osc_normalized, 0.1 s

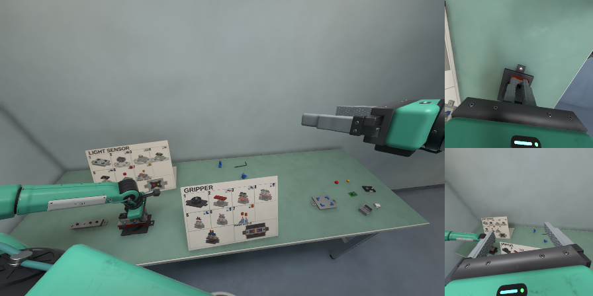R 437 -102 1507, 64 70 -32, 71 -69 -11, 110. L 363 469 935, 0 1 -100, -88 -48 0, 14. Base. Head 15 40. Camera 137 24 1638, 74 20 -64, 26 -96 0

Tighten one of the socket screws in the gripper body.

[0.000, 0.000, 0.000, 0.000, 0.000, 0.000, -1.00, 0.002, 0.004, 0.000, -0.001, 0.002, 0.073, 0.57, 0.000, 0.000, 0.000, 0.000, 0.000]
